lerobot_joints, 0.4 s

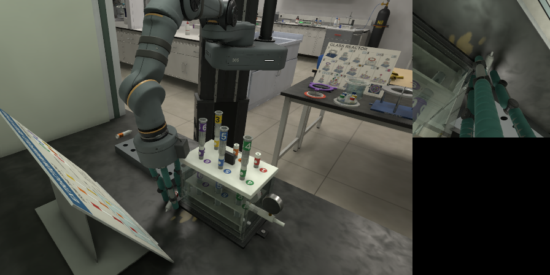R joints 41 -9 74 73 2 47 -90, 548 -277 20, -2 20 -98, 55 -81 -18, 34. Torso joints 866. Camera 1062 -300 485, -86 17 -48, 17 98 5
{"j1.pos": 41.2, "j2.pos": -9.3, "j3.pos": 74.3, "j4.pos": 73.3, "j5.pos": 2.3, "j6.pos": 46.8, "j7.pos": -89.6, "grip.pos": 26, "t1.pos": 865.9}

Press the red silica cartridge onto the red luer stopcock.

{"j1.pos": 41.1, "j2.pos": -9.3, "j3.pos": 74.4, "j4.pos": 73.1, "j5.pos": 2.2, "j6.pos": 47.1, "j7.pos": -89.6, "grip.pos": 0, "t1.pos": 865.9}
